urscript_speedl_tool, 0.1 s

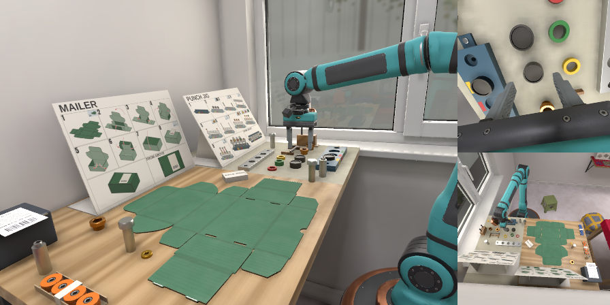R 244 270 1001, 0 100 0, -87 0 50, 63. Camera 331, -2 27 96, 100 7 0

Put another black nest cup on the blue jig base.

speedl(in_tool([0.004, 0.000, 0.065, 0.00, 0.00, 0.00]), a=5)
rq_move(110)
